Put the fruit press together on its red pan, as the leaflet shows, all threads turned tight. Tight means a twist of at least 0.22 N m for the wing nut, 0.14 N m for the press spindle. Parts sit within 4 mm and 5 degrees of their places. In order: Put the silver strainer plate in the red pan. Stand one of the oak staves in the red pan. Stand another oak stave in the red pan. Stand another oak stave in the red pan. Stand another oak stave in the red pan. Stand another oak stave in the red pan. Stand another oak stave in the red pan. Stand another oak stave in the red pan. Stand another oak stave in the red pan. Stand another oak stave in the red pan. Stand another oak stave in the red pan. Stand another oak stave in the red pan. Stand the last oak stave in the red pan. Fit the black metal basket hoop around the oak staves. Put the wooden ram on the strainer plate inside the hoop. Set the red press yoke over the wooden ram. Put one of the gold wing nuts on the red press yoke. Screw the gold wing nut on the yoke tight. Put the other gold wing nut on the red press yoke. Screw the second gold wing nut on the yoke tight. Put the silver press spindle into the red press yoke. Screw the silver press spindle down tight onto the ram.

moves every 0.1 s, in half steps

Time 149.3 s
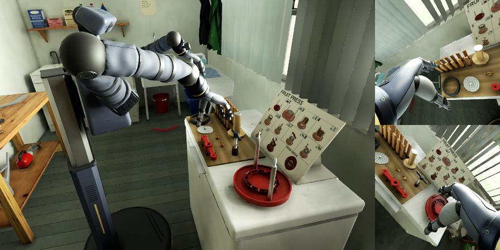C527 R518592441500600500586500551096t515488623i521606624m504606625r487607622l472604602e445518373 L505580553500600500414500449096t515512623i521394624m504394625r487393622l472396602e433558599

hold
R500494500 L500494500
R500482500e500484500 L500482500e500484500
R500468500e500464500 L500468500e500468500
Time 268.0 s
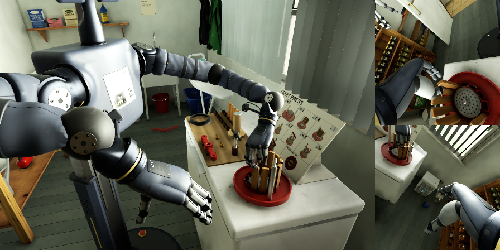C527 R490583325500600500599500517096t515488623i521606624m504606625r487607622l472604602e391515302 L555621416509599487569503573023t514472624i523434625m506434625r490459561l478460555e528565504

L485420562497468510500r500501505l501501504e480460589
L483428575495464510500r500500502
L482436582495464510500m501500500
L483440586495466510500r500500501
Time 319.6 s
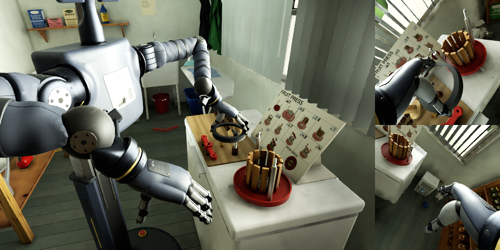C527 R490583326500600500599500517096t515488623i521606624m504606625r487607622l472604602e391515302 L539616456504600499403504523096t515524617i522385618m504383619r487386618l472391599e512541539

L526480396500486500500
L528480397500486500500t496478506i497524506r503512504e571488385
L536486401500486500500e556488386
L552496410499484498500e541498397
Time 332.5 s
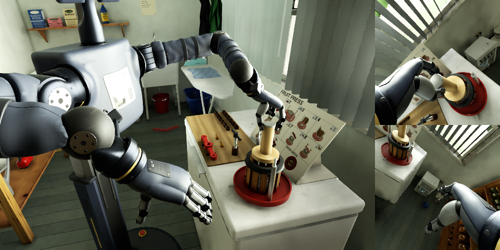C527 R490583326500600500599500517096t515488623i521606624m504606625r487607622l472604602e391515302 L566594424501600500400501497032t515477624i524430625m506430625r490457556l478458551e531534504

L501558502497500499500e502520495
L500576500
L498582501
L498576501
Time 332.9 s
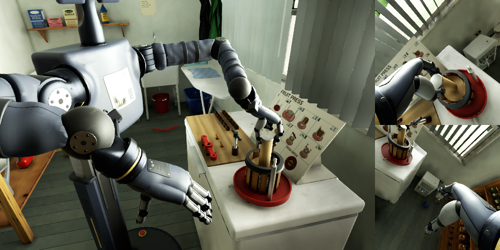C527 R490583326500600500599500517096t515488623i521606624m504606625r487607622l472604602e391516302 L566609424501600499400501497032t515477624i524430625m506430625r490457556l478458551e532541503

L500560500
L500540500
L498528501
L498524501e501506496
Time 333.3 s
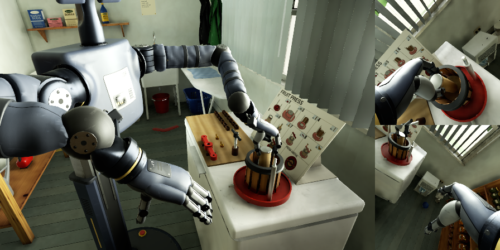C527 R490583326500600500599500517096t515488623i521606624m504606625r487607622l472604602e391516302 L566620424501600499400501497032t515477624i524430625m506430625r490457556l478458551e532547501

L500520500
L500518500
hold
L500502500
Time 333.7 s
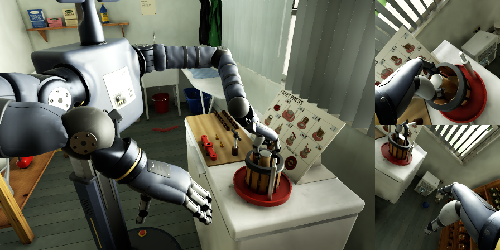C527 R489583326500600500599500517096t515488623i521606624m504606625r487607622l472604602e391515302 L566624424501600499400501497032t515477624i524430625m506430625r490457556l478458551e532548500

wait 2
L501504502t500486497i499507499m500508498
Lt500501500i500501500m500501500
Lt500501500i500498500m500499500
L500502500t500502500i500497500m500497500
Lt500503500i500496500m500496500
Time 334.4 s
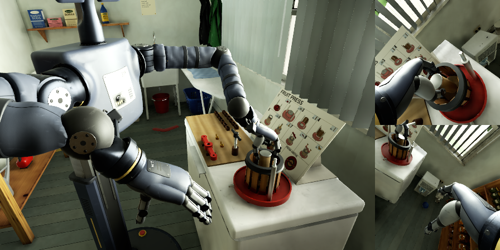C527 R489583326500600500599500517096t515488623i521606624m504606625r487607622l472604602e391515302 L566624424501600499400501497037t516480624i524428625m506428626r490457556l478458551e532548500

L500498500t500507500i500492500m500492500r500501502l500501501
L498496501t500510500i500490500m500490500r500503503l500500503
L498492501r500502506l500501503
L501478502t500504500r500501504l501502506
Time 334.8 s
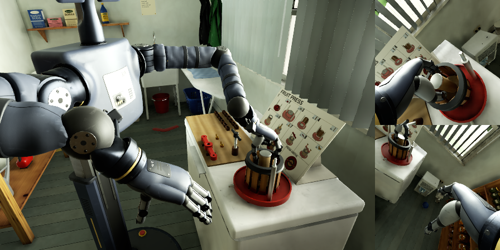C527 R490583326500600500599500517096t515488623i521606624m504606625r487607622l472604602e391515302 L566623424501600499400501497056t515489624i524418625m506418626r490460559l478459553e532548500

L501464508r500500503
L496454533r500500502l500500503
L494450563503498501500r500500502l500500502e485468560
L490458584501496502500r500500502e473468577
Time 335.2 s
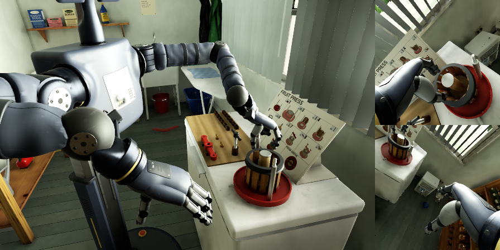C527 R490583325500600500599500517096t515488623i521606624m504606625r487607622l472604602e391515302 L566615429501600499400501497058t515490624i524417625m506417626r490460563l478460558e530542509

L485474594500494500500r500500502
L480496598500494500500r500500502
L475514595501496502500
L463522589501496502500
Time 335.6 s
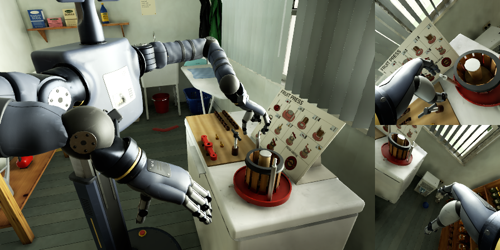C527 R489583326500600500599500517096t515488623i521606624m504606625r487607622l472604602e391515302 L562611450501600499400501493058t515490624i524417625m506417626r491460565l479461559e521541528

L448524583502494499500
L437522574502494499500e447506562
L428522569501494502500
L426528563
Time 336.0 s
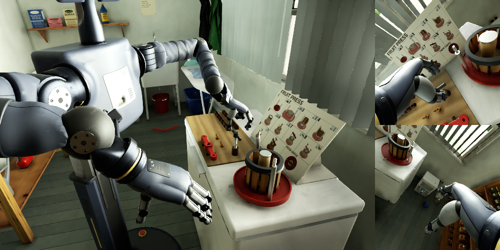C527 R490583326500600500599500517096t515488623i521606624m504606625r487607622l472604602e391515302 L548617470501600500401501488058t515490624i524417625m506417626r490460565l479461559e508543543

L430538560501496502500
L435548558501494502500
L436556555500494500500
L439562550500494500500
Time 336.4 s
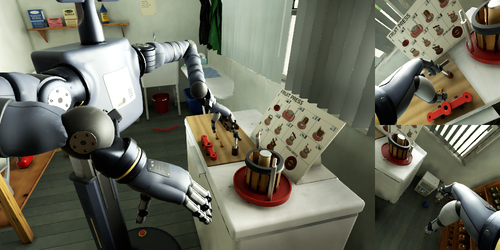C527 R490583326500600500599500517096t515488623i521606624m504606625r487607622l472604602e391515302 L532627483500600500401500485058t515490624i524417625m506417626r490460565l479461559e495547552

L442566547
L448566545503496501500
L453560541503496501500
L469550527500496500500
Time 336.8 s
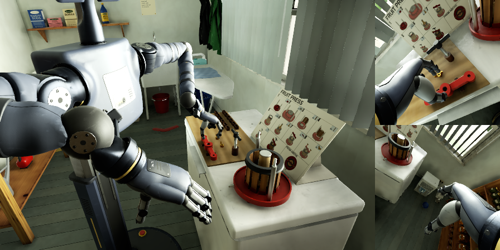C527 R489582326500600500599500517096t515488623i521606624m504606625r487607622l472604602e391515302 L522640492500600501402500482058t515490624i524417625m506417626r490460565l479461559e490549555

L486536513
L495520504
hold
hold
